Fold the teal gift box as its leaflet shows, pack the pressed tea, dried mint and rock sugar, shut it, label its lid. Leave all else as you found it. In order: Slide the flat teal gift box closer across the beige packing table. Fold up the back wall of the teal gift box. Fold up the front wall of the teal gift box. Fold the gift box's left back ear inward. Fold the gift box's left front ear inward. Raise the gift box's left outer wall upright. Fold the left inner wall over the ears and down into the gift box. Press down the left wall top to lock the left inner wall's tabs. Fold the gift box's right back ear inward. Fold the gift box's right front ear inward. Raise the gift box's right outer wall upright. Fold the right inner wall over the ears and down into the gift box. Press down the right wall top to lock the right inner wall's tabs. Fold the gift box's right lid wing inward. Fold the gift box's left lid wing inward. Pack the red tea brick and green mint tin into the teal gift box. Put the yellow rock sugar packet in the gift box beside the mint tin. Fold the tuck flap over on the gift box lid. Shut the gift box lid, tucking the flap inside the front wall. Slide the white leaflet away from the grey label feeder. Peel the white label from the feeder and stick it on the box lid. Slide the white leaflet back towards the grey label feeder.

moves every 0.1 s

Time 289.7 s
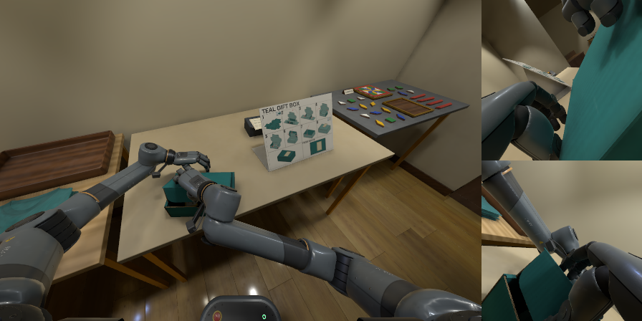C545 R454617331465587534437451561070t517503624i528591625m506590624r484590621e566617271 L459636368544590504413544477024t517473624i525433624m506433624r486433621e397588281 E500545

R500513495t498502499
R500509495499500499500
R500506496494500494500i500498500
R500505496489500489500t499502500i500497500e492490522
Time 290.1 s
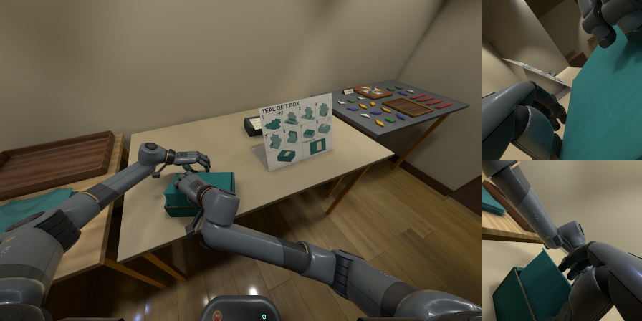C545 R454621329470591529435458564070t516504623i528592624m506590624r484590621e565618270 L459636368544590504413544477024t517473624i525433624m506433624r486433621e397588281 E500545

R499505497487499486500i500496500
R499506497487499485500t501500501e487483529
R499506498486500485500t501499501i500496501e487479531
R499507500486500485500e488474534
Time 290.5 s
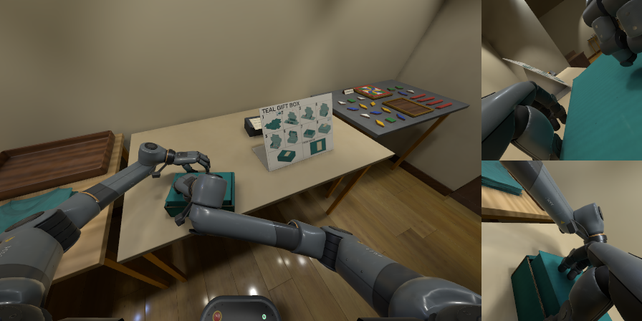C545 R455623327490599510429486569070t516504624i528591625m506590624r484590621e561611282 L459636368544590504413544477024t517473624i525433624m506433624r486433621e397588281 E500545

R498508502487500486500i500495501e487472533
R498508502488500487500e487473528
R498507501490500490500e490479519
R499506500494500494500e494486512
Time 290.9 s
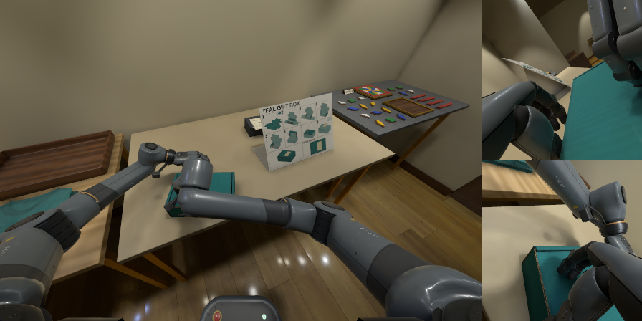C545 R455626327506600494428508569068t517504624i527588625m506590624r484590621e556600293 L459636368544589504413544477024t517473624i525433624m506433624r486433621e398588281 E500545

R500504500i500498500
R501504500499500499500i500499500m500501501
Ri500499500
hold
Ri500500499
hold
Ri500501500m500501501
L500500501
Ri500501501
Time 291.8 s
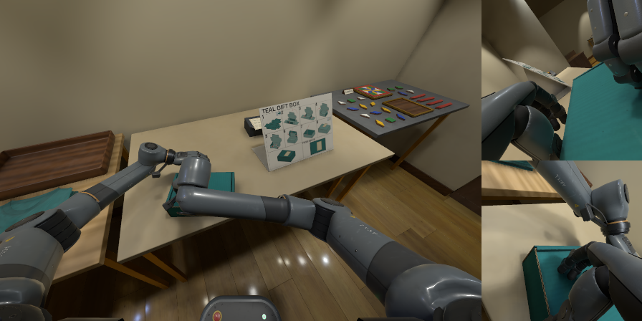C545 R454626327507600494428509569069t516504624i527589625m506590624r484590621e555598295 L459636368544590504413544477024t517473624i525433624m506433624r486433621e397588281 E500545

Ri500501500 L500501501
hold
Rm500501501
R501497499e501493505 L500493503
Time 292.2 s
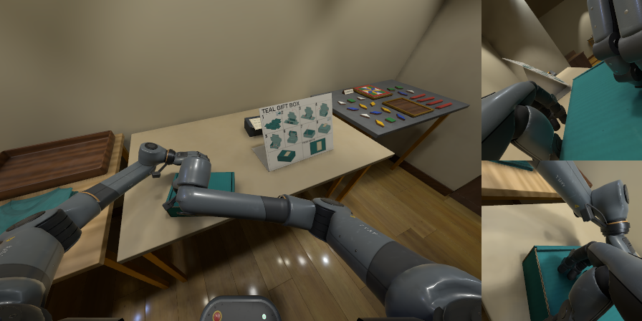C545 R454626327507600494429509569070t516504624i527590625m506590624r484590621e555598295 L459636368544590504413544477024t517473624i525433624m506433624r486433621e398588281 E500545

R501483497e503483513 L500482508
R506467498t500504500i499494500m500494500r501494500e505481514 L496469508
R518457501t500510500i499489500m500489500r501489500 L489460504
R529458508499502500500t500511500i499488500m500488500r501488500 L483462498500500503500i500501500m500501500r500501500
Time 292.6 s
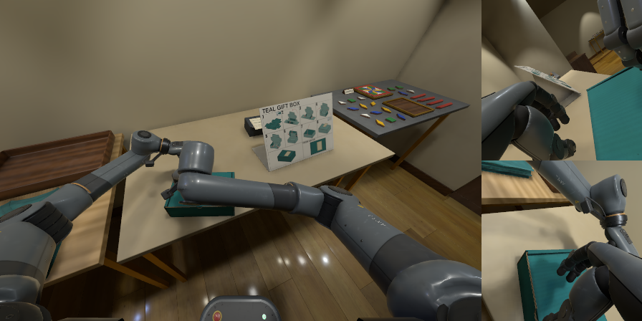C545 R460612327507599493429510569056t517510624i527582625m506583625r484582621e558591299 L456623370544590504413544477024t517473624i525433624m506433624r486433621e395582282 E500545

R535465518499504499500t500510500i500495500m500493500r500495500 L483473493499501508500
R537473527500505499500t500502500i500495500m500494499r500495500 L484487491498501512500
R539476532500506499500t500502500 L485495491498501515500t500499500
R540478533499507499500t500503500 L486498489498502516500
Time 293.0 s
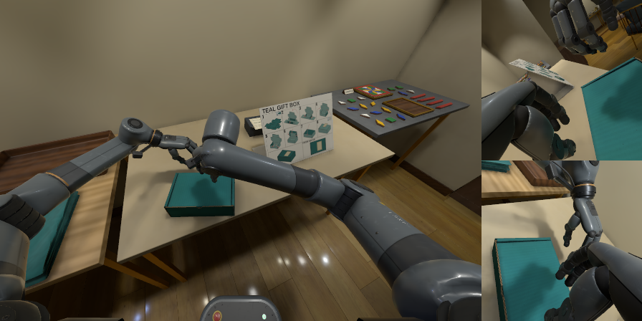C545 R476600338507599492435511575043t517515624i526576625m506576624r485576621e567587301 L449618366526597502406526478023t517473624i525434624m506434624r486434621e389573281 E500545

R540478533499507500500 L486498488498502517500
R540479533500506500500t500501500 L485499487498502517500
R540479533500506499500t500501500 L485499488498502517500
R540478533499507499500 L485500488498501517500
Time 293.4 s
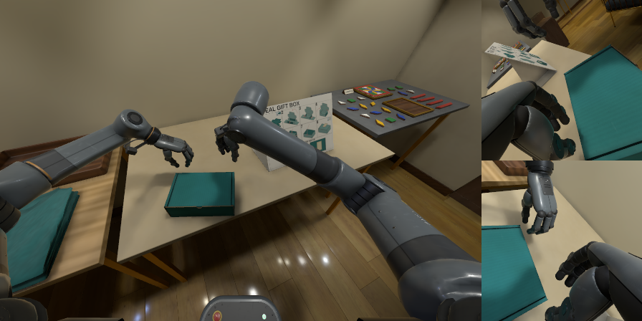C545 R493591352507599490442512581041t517518624i526575625m506575624r485575621e575583301 L441617361501600499402501480022t517472624i525434624m506434624r486434621e386564280 E500545

R540478533499507499500 L485500488498501516500
R540478533500507499500 L488500490498501513500
R540478533500507499500
R540478533500507499500
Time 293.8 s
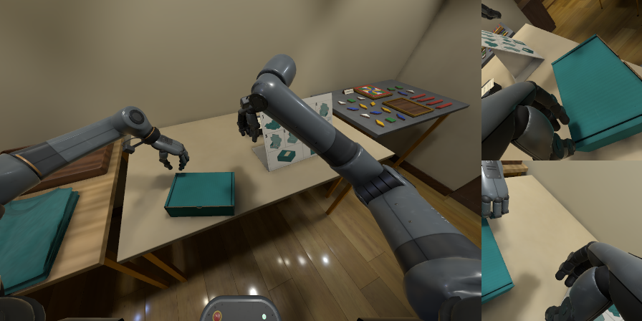C545 R508582365506599488450513586040t517518624i526575625m506575624r485575621e581576302 L437617358486599497403486481022t517472624i525434624m506434624r486434621e385559279 E500545

R540479533500507499500
R540479533500507500500 L500500500
R540478533500507500500
R531482526500505499500
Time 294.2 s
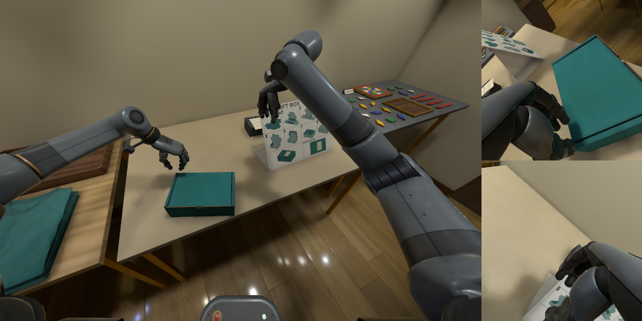C545 R527572380505599487460514591040t517518624i526575625m506575624r485575621e583569304 L437617358486599497403486481022t517472624i525434624m506434624r486434621e385559279 E500545

R515491512
hold
hold
hold
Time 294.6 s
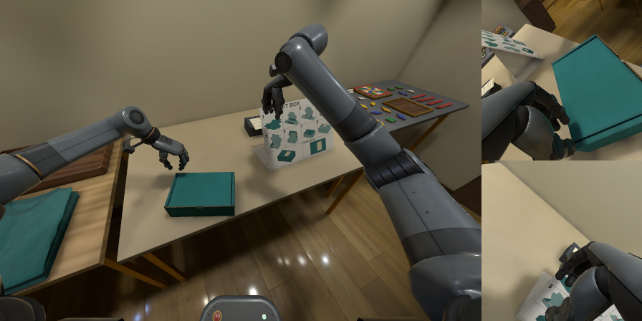C545 R529571382506599487461514591040t517518624i526575625m506575624r485575621e583566304 L437618358487599497403486481022t517472624i525434624m506434624r486434621e385559279 E500545

hold
hold
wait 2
B504500500
B514500500
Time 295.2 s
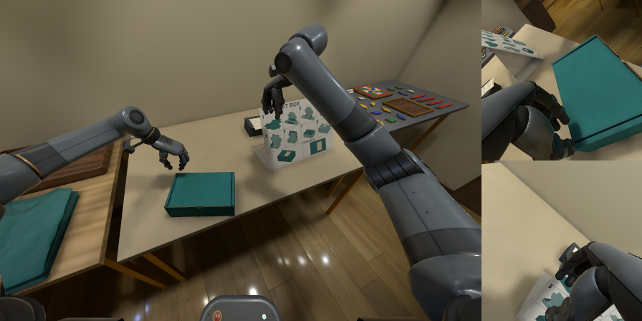C545 R529570382506599487461514591040t517518624i526575625m506575624r485575621e583566305 L437617358487599497403486481022t517472624i525434624m506434624r486434621e385559280 E500545

L501500501 B529500499
B542500499
L500503505 B551500499
B554500500
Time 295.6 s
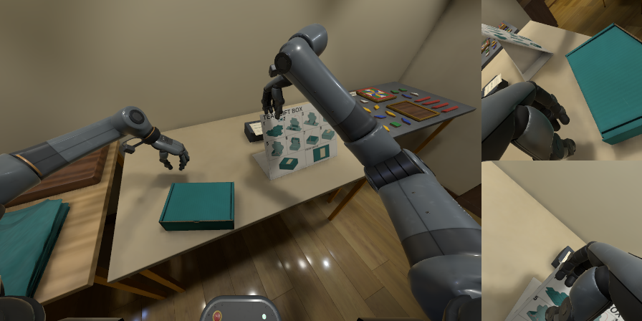C545 R529570382506599488461514591040t517518624i526575625m506575624r485575621e583566308 L437617358487599497403486481022t517472624i525434624m506434624r486434621e385559283 E500545

R500500500 B552500500
B545500500
B533500500
B518500500
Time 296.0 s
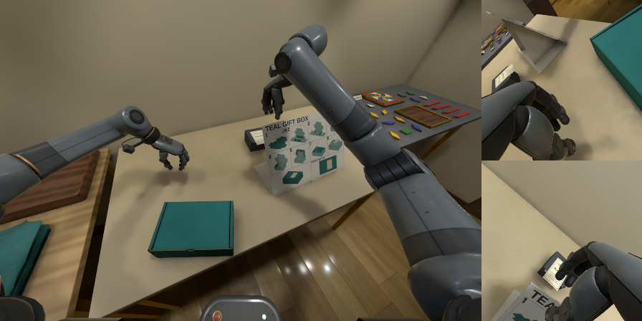C545 R529571382506599487461514591040t517518624i526575625m506575624r485575621e583566303 L437618357487599497403486481022t517472624i525434624m506434624r486434621e385559278 E500545

hold
hold
hold
hold
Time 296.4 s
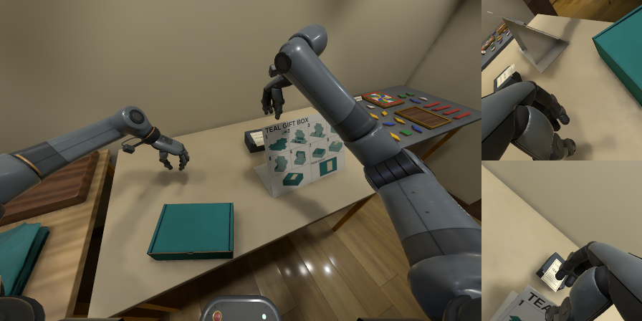C545 R529570382506599487461514591040t517518624i526575625m506575624r485575621e583566305 L437617358487599497403486481022t517472624i525434624m506434624r486434621e385559280 E500545

hold
hold
hold
hold
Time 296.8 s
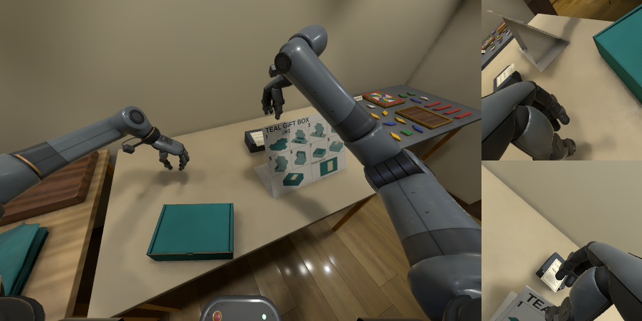C545 R529571382506599487461514591040t517518624i526575625m506575624r485575621e583566304 L437618358487599497403486481022t517472624i525434624m506434624r486434621e385559279 E500545

hold
hold
R497517497
R494532493
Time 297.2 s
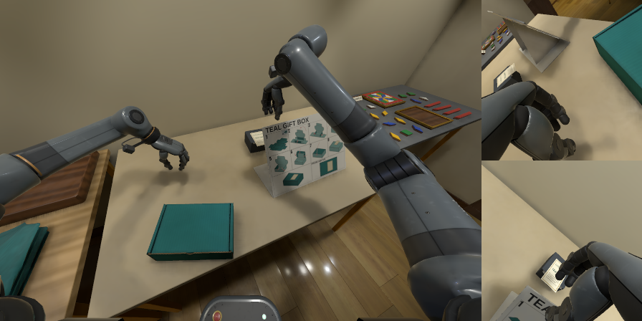C545 R529573381506599487461514591040t517518624i526575625m506575624r485575621e584568304 L437617358487599497403486481022t517472624i525434624m506434624r486434621e385559279 E500545

R496535491
R500527493
R501515496
hold
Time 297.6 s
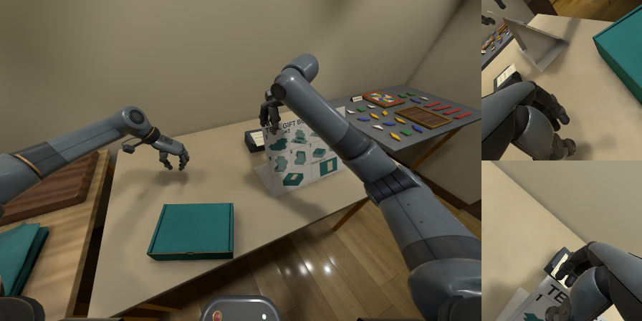C545 R528584379506599487461514591040t517518624i526575625m506575624r485575621e586575300 L437617358487599497403486481022t517472624i525434624m506434624r486434621e385559279 E500545

R500500500
Rt500504500i500497500m500498500r500497500
Rt500506500i500495500m500496500r500495500
Ri500495500m500496501r500495500
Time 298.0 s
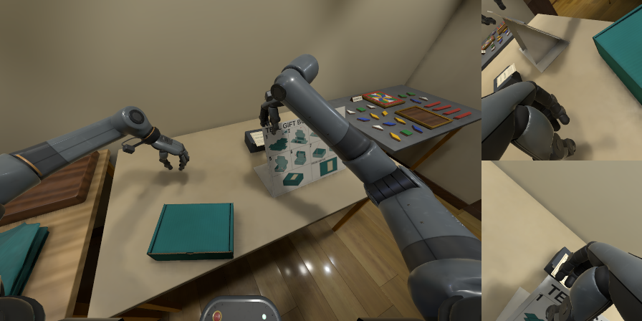C545 R528585379506599487461514591035t517521624i526573625m506573624r485573621e586575300 L437617358487599497403486481022t517472624i525434624m506434624r486434621e385559279 E500545

R500500500t500505500i500495500m500496501r500495500
Rt500505500i500495500m500495500r500495500
Rt500505500i500495500m500494500r500495500
Rt500505500i500495500m500494500r500495500
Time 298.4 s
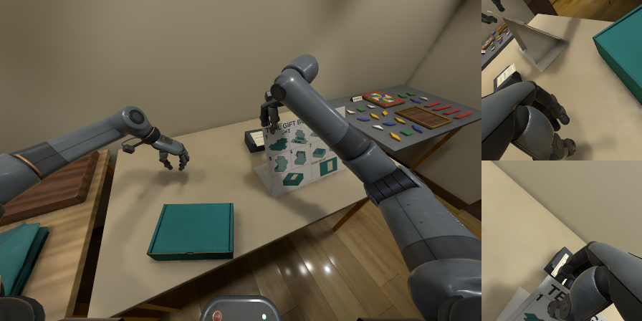C545 R528585379506599487461514591023t517527624i525566625m506567625r486567621e586575300 L437617358487599497403486481022t517472624i525434624m506434624r486434621e385559279 E500545

Rt500505500i500495500m500494500r500495500
Rt500506500i499495500m500494500r500495500
Rt500506500i499495500m500494500r500495500
Rt500506500i499494500m500494500r500495500
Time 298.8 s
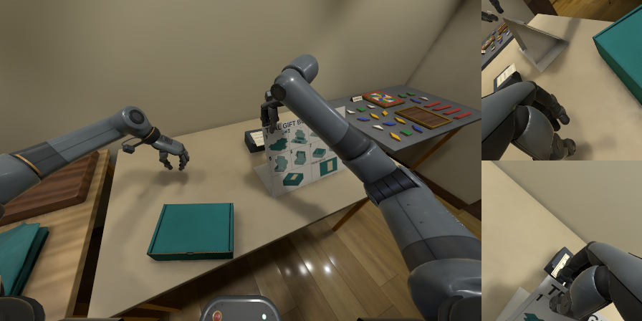C545 R528585379506599487461514591010t517534624i525560625m506560625r486560621e586575300 L437617358487599497403486481022t517472624i525434624m506434624r486434621e385559279 E500545

Rt500506500i499494500m500494500r500495500
Rt500506500i499494500m500494500r500495500
Rt500502499i500498499m500499499r501493500
Rt501506497i500498498m500499498r500498499
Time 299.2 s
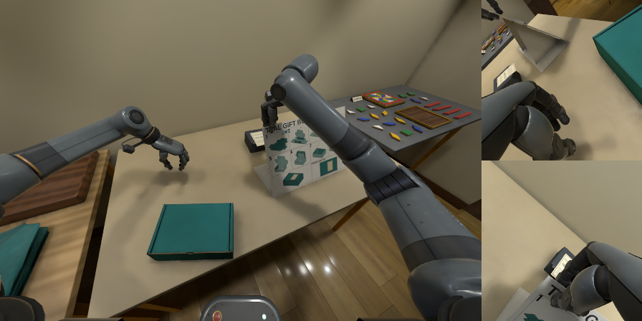C545 R528585379506599487461514591001t517537625i524555625m506555626r487556622e586575300 L437617358487599497403486481022t517472624i525434624m506434624r486434621e385559279 E500545

Rt501511496i500497498m500498498r500497499
Rt501513496i500496499r500497499
R503499500t501511497r500497499
R506499501m500497499r500496498
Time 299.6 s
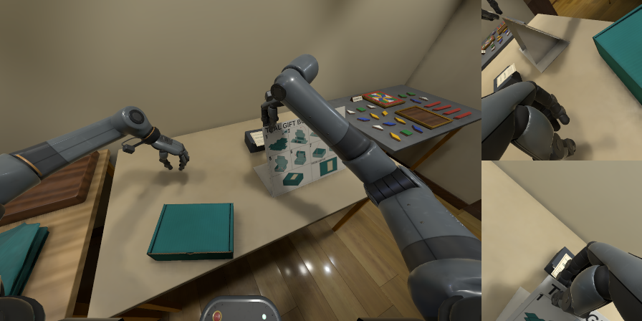C545 R528585379506599487460514591000t517539624i524555625m506555625r487556622e586575300 L437617358487599497403486481022t517472624i525434624m506434624r486434621e385559279 E500545

R512500503i500495498r500495498
R515500504r500496498
R511500503
hold
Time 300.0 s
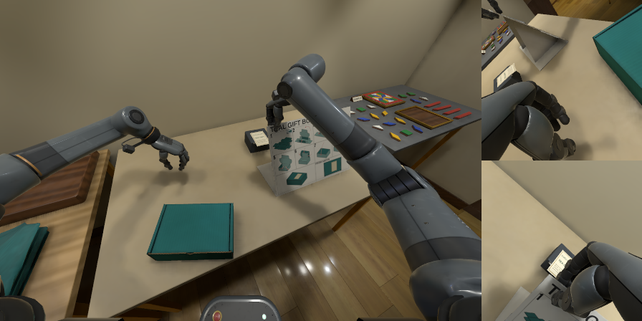C545 R533585380506599487461514591000t517539624i524555624m506555625r487555621e588575299 L437617358487599497403486481022t517472624i525434624m506434624r486434621e385559279 E500545

hold
hold
hold
R508499502
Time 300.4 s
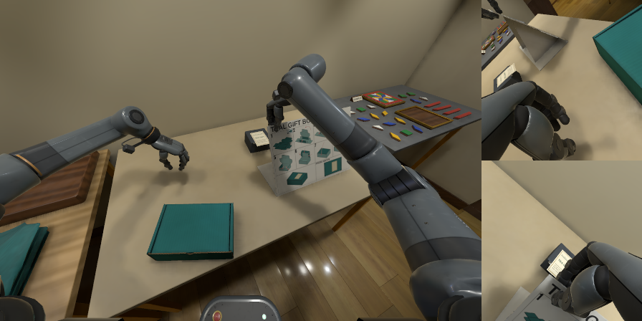C545 R533585380506599487461514591000t517539624i524555624m506555625r487555621e588575299 L437617358487599497403486481022t517472624i525434624m506434624r486434621e385559279 E500545

R517500504
R526500507500500500500
R531500508
R534500509
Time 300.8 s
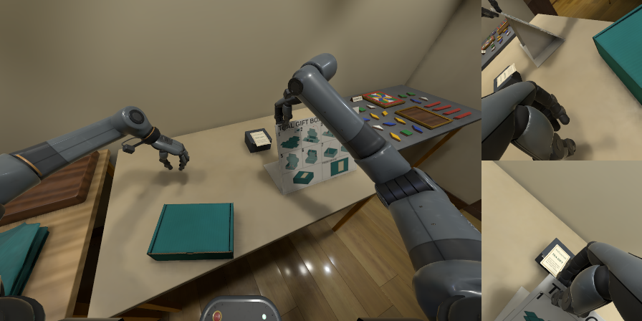C545 R543585383506599487460514591000t517539624i524555625m506555625r487555621e591574298 L437617358487599497403486481022t517472624i525434624m506434624r486434621e385559279 E500545

R536500509
R536500510
R536500510
R535499510
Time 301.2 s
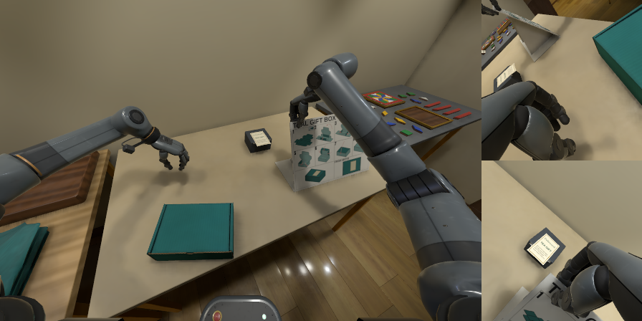C545 R558585387505599487460514591000t517539624i524556625m506555625r487554621e595572296 L437617358487599497403486481022t517472624i525434624m506434624r486434621e385559279 E500545

R534499509
R530500508
R525500506
R518499504
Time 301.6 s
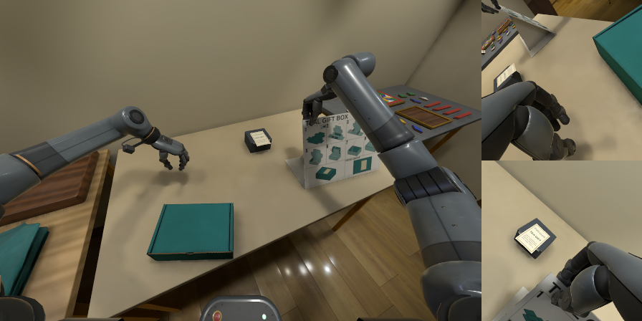C545 R571585390505599487460514591000t517539624i524556625m506555625r487554621e597570295 L437617358487599497403486481022t517472624i525434624m506434624r486434621e385559279 E500545

R511499503t501507497i500495498m500498499r500499500
R505500502t500502499i500498499m500499499
Rt500499500i500501500m500501500r500501500
Rt500499500m500502500r500502500
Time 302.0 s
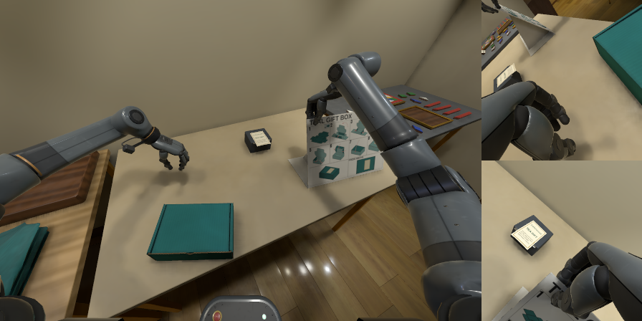C545 R574585391506599488461514591002t517538624i524557625m506556625r487555621e597569295 L437617358487599497403486481022t517472624i525434624m506434624r486434621e385559279 E500545

Rt500498500i500502500m500502500r500503500
Rt500498500i500502500m500503500r500503500
Rt500494500i501505500m500506500r499506500
Rt500489500i501510500m500510500r499509500
Rt500488500i501510500m500511500r499512500
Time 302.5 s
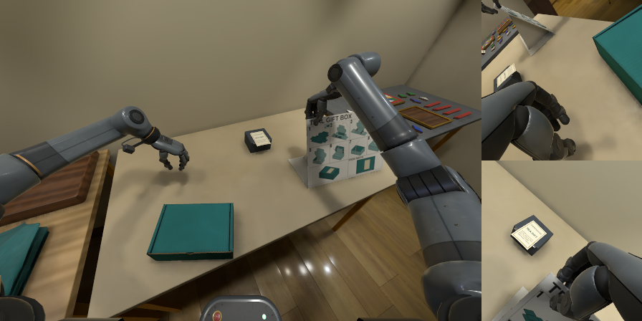C545 R574585391506599488461514591014t517532624i525563625m506562624r486561621e597569295 L437617358487599497403486481022t517472624i525434624m506434624r486434621e385559279 E500545

hold
hold
hold
hold
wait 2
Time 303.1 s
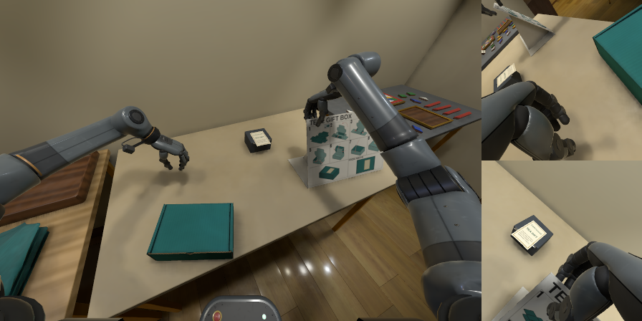C545 R574585391506599488461514591029t517524624i526570625m506570625r485570621e597569295 L437617358487599497403486481022t517472624i525434624m506434624r486434621e385559279 E500545

R493496499t500498500i500502500m500502500r500502500
R484492498
R470490497
R461491495501500500500
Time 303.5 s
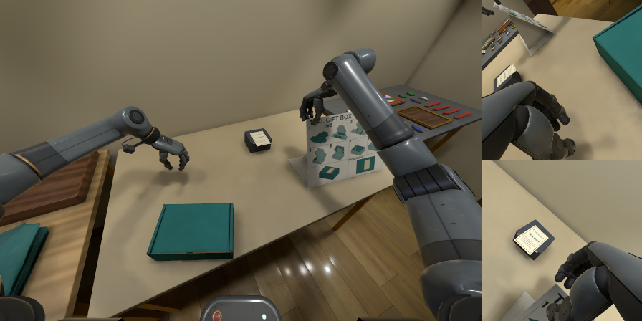C545 R567582391506599488460514591033t517522624i526572625m506572625r485572621e595569297 L437617358486599497403486481022t517472624i525434624m506434624r486434621e385559279 E500545

R460497494506502502500
R464505495512503505500e506519489
R467510495516504507500e508526484
R470511496516504507500
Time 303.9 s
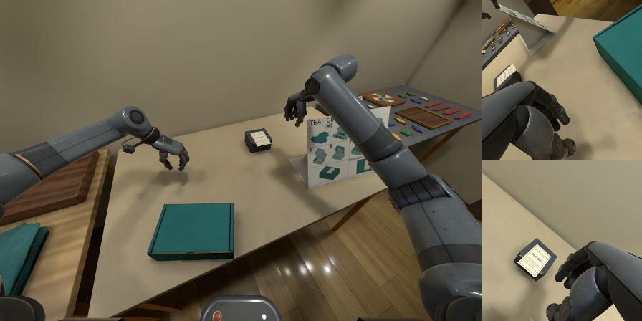C545 R551583389500600503464498593033t517522624i526572625m506572625r485572621e596576294 L437617358487599497403486481022t517472624i525434624m506434624r486434621e385559279 E500545

R473514498516503507500
R478517501517502507500
R485522504517501506500
R491526506517501506500
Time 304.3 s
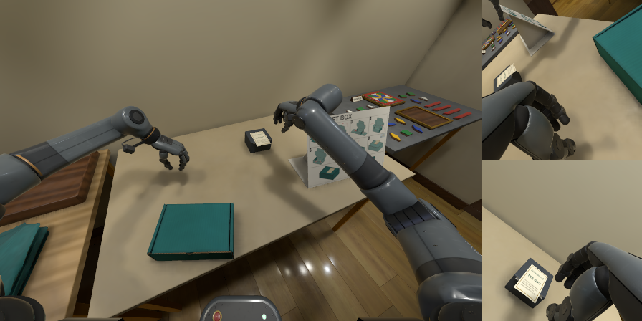C545 R541590390491596527469472591033t517522624i526572625m506572625r485572621e597589286 L437618358487599497403486481022t517472624i525434624m506434624r486434621e385559279 E500545

R493529508517501506500
R494529508517501506500
R494530508517501506500
R494530509517501506500
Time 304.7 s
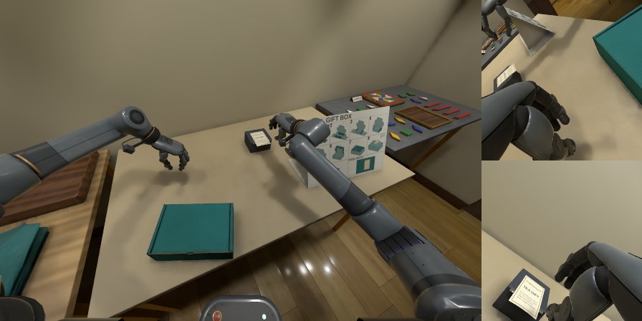C545 R538602395484585550474448581033t517522624i526572625m506572625r485572621e593602276 L437618358487599497403486481022t517472624i525434624m506434624r486434621e385559279 E500545

R494530509517500505500
R494530510517501505500
R495530510517501506500
R494529509516501505500
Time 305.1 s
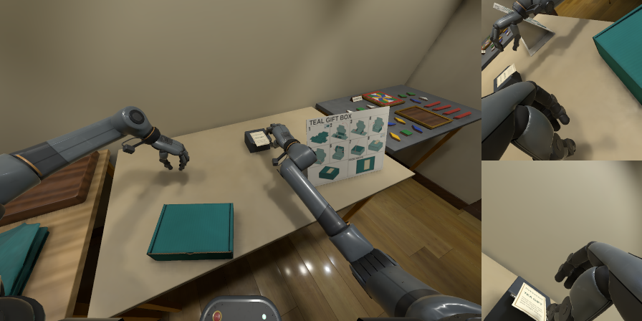C545 R535614399478569569480427566033t517522624i526572625m506572625r485572621e578616267 L437617358487599497403486481022t517472624i525434624m506434624r486434621e385559279 E500545

R496519505510501503500
hold
R501501500501500500500
hold
